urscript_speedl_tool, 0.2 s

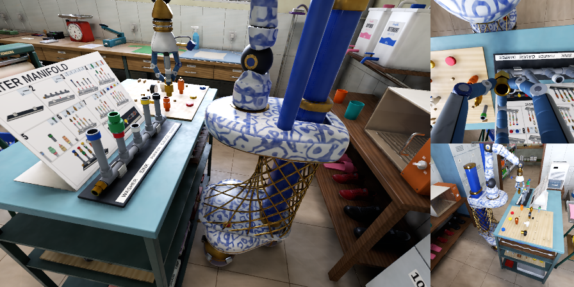R -156 227 707, 1 100 1, -69 1 -73, 21, tips 0 -19 146, 16 9 146, -15 8 146. Base. Camera 1235, 3 58 82, 100 -6 0

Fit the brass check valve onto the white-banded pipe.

speedl(in_tool([0.135, 0.173, -0.043, 0.00, 0.00, 0.03]), a=5)
rq_move(244)
set_thumb([0.000, 0.000, 0.000])
set_index([0.000, 0.000, 0.000])
set_middle([0.000, 0.000, 0.000])
set_base([0.000, 0.000, 0.00])
